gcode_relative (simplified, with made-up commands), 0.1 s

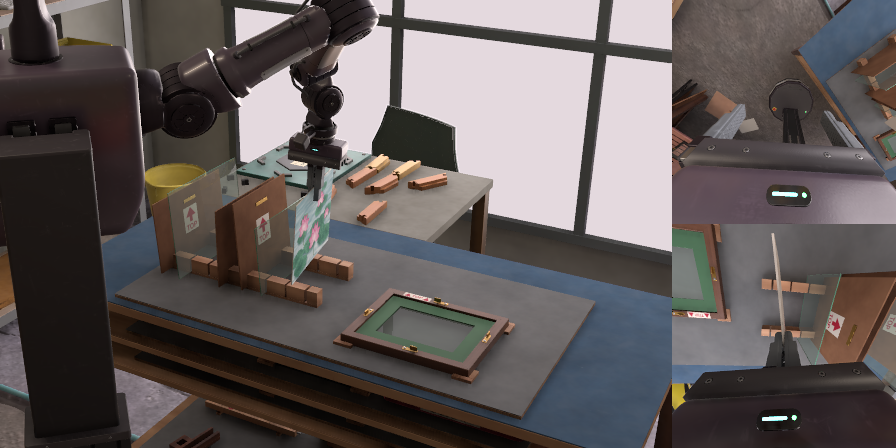R 307 -509 230, 5 7 -100, 56 83 9, 1. L 427 118 443, 0 0 -100, 0 -100 0, 110. Base. Camera -1498 -45 1005, 88 -25 -41, -27 -96 0

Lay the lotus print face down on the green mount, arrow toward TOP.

T1 G91 G1 X-5.0 Y-3.7 Z0.1 A0.4 B0.0 C4.1 S0.4
T2 G91 G1 X0.4 Y0.1 Z-0.2
